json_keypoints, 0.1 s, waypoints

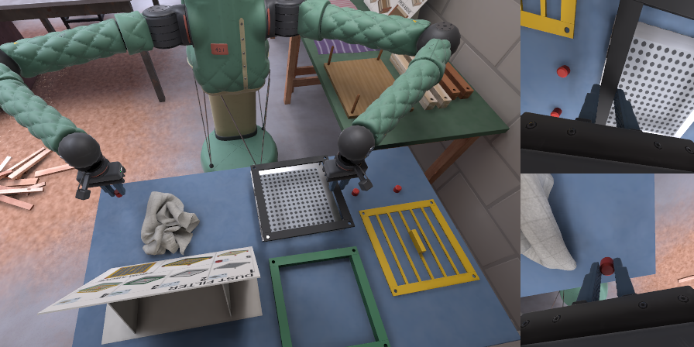R 663 -427 87, 0 1 -100, 0 -100 -1, 21. L 765 256 96, 1 1 -100, 0 -100 -1, 23. Base. Camera 1159 -60 833, -54 10 -83, 17 99 0
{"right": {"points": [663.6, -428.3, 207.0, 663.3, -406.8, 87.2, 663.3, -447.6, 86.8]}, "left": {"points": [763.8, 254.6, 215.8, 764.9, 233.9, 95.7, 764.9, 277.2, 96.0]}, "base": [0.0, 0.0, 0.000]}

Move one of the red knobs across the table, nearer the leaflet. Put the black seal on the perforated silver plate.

{"right": {"points": [659.6, -436.3, 189.1, 659.5, -426.3, 69.1, 659.5, -446.7, 69.1]}, "left": {"points": [746.6, 256.3, 209.1, 746.9, 246.1, 89.1, 746.2, 266.1, 89.1]}, "base": [0.0, -0.1, 0.000]}
